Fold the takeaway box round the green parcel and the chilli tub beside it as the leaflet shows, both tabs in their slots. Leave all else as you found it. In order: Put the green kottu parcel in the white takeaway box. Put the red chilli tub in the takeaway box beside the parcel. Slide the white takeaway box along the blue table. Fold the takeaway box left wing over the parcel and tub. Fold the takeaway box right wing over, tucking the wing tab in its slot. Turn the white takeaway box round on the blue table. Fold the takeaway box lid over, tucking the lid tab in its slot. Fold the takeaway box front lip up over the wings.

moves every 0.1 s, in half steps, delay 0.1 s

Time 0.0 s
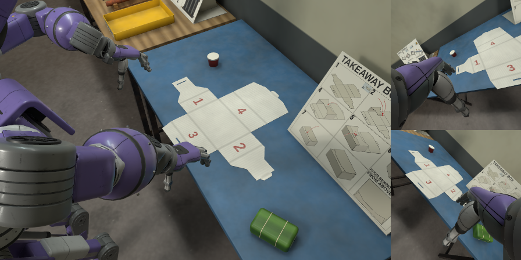C548 R480677373500600500568500573096t515488623i521606624m504606625r487607622e447576304 L438669463500600500432500427096t515512623i521394624m504394625r487393622e363629493

hold
Lm500502500
Li498500500m500519499r500511501
Li496500500m500544486r500542494
Li495500500m501554462r502563467
Lm502539457r503549448
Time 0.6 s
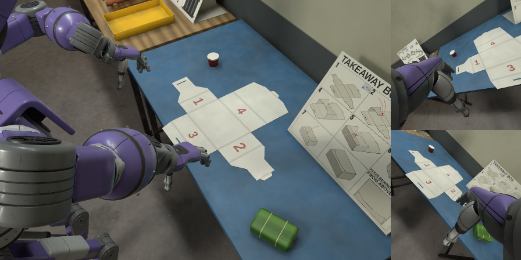C548 R480677373500600500568500573096t515488623i521606624m504606625r487607622e447576304 L438669463500600500432500427079t515512623i517394624m505441608r488440612e363629493

Li498500500m502516470r502521457
Lm501503489r501502478
Lm500501494
Lm500500495r500499497
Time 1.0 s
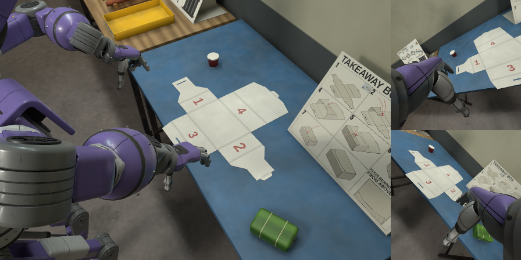C548 R480677373500600500568500573096t515488623i521606624m504606625r487607622e447576304 L438669463500600500432500427072t515512623i515394624m506456578r490460567e363629493

Rm500498500
Ri498500500m500481499r500489501 Lm500500499
Ri496500500m500456485r500458494
Ri495500500m502446462r502437467
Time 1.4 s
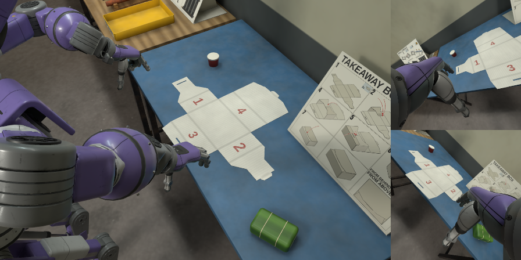C548 R480677373500600500568500573091t515488623i519605624m504582622r487588622e447576304 L438669463500600500432500427072t515512623i515394624m506456574r490460566e363629493

Rm502461457r503451448
Ri498500500m502484471r502480459
Rr501497481
Rm500499494r500499494
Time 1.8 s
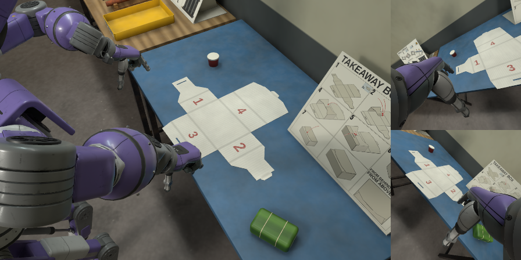C548 R480677373500600500568500573071t515488623i515605624m506543579r490540571e447576304 L438669463500600500432500427072t515512623i515394624m506456574r490460566e363629493

Rm500500495r500501495
B503500495
Rr500501498 B512498482
B524496465
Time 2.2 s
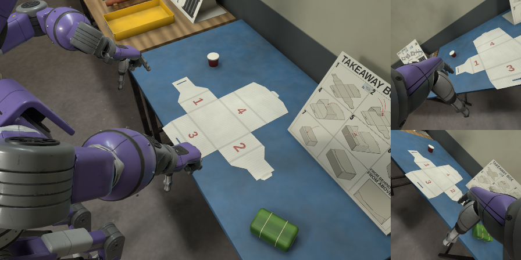C548 R481677371500600500570500571072t515488623i515606624m506543574r490540566e447576304 L440669462500600500430500429072t515512623i515394624m506456574r490460566e367629494

B535494450
B544492439
B547491433
B546491434
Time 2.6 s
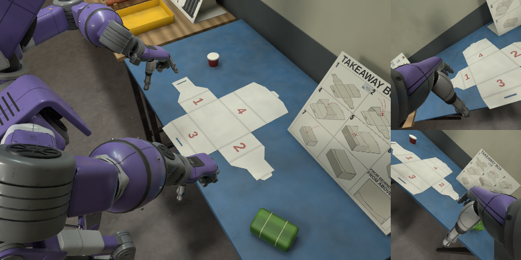C548 R493677361500600500581500559072t515488623i515606624m506543574r490540566e448576299 L469669457500600500419500441072t515512623i515394624m506456574r490460566e401629501

B542491439
B534493450
B525496463
B513498481
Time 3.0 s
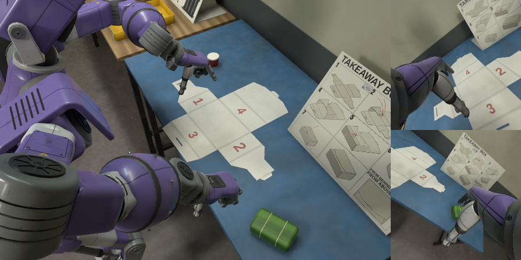C548 R503677349500600500589500545072t515488623i515606624m506543574r490540566e448576295 L494669448499600500411500455072t515512623i515394624m506456574r490460566e433629502

hold
hold
hold
hold
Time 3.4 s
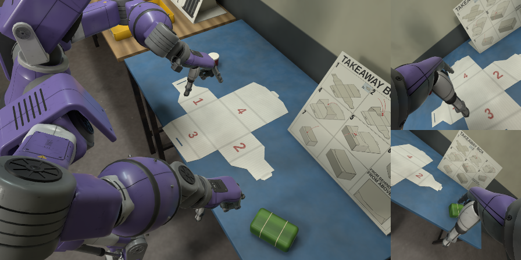C548 R502677348500600500589500545072t515488623i515606624m506543574r490540566e448576295 L494669447500600500410500455072t515512623i515394624m506456574r490460566e434629502

hold
hold
hold
hold
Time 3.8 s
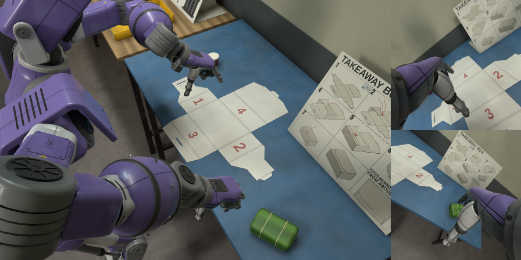C548 R503677348500600500590500545072t515488623i515606624m506543574r490540566e448576295 L494669447500600500410500455072t515512623i515394624m506456574r490460566e435629502

R507500501499500498500
R523498501497498495500
R542494503494496489500e515524490
R561490504489496483500e518538483
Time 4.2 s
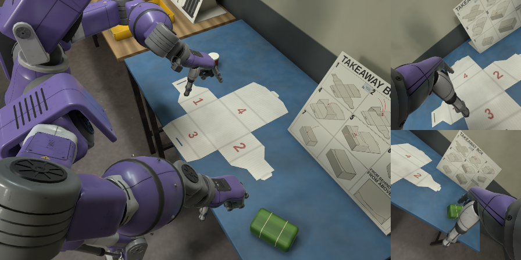C548 R507676348504600498589498546072t515488623i515606624m506543574r490540566e450578294 L494669447500600500410500455072t515512623i515394624m506456574r490460566e435629502

R579486503487496480500e526550481
R591482506486496478500e534560482
R600474505484500479500e538572482
R602470505483502482500e543586486
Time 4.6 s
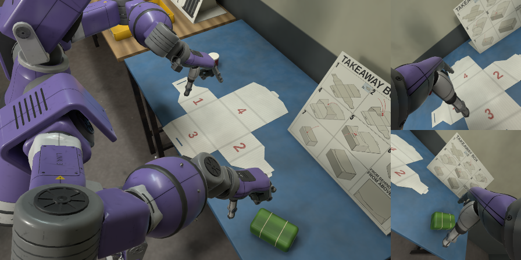C548 R527672349519597488587489548072t515488623i515606624m506543574r490540566e457591291 L494669447500600500410500455072t515512623i515394624m506456574r490460566e435629502

R596468501486504487500e539592488
R588468496487506493500e540602495
R572472491490506503500e537608501
R554482487496502514500e534606509
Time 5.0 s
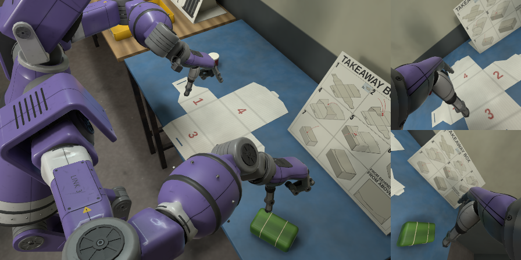C548 R545666348521595478588491546072t515488623i515606624m506543574r490540566e465612290 L494669447500600500410500455072t515512623i515394624m506456574r490460566e435629502

R534492487503498523500e531608520
R514504488509490529500e525606525
R498514488513484534500e519604531
R486520494521476534500e518598538
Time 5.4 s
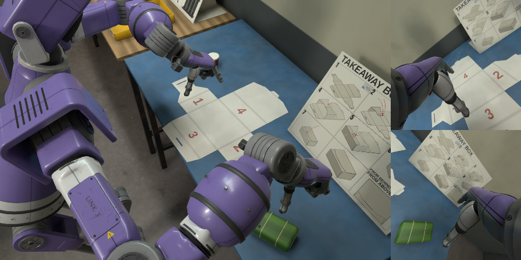C548 R549666345502599485585506552072t515488623i515606624m506543574r490540566e471634295 L494669447500600500410500455072t515512623i515394624m506456574r490460566e435629502

R475524500526470532500e511586537
R470524503528468528500e506576537
R466524504530466522500e503568539
R469520505529468516500e501558536
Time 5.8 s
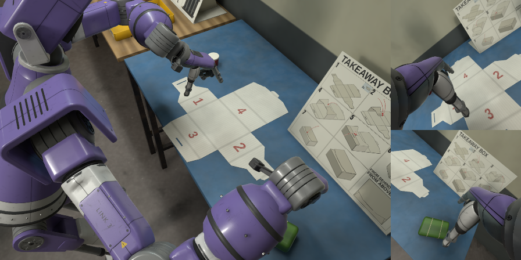C548 R542671347482598505569509572072t515488623i515606624m506543574r490540566e472651303 L494669447500600500410500455072t515512623i515394624m506456574r490460566e435629502

R473518505526474511500e500544530
R479514507520480508500e501532522
R486508503514488504500e500518516
R494504501506494503500
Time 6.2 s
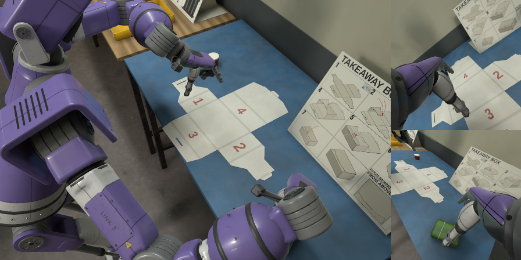C548 R537674348475595517557500582072t515488623i515606624m506543574r490540566e472659308 L494669447500600500410500455072t515512623i515394624m506456574r490460566e435629502

hold
hold
hold
R500512500t500502501i500498501 L502502517500504500500t500497501i500502501
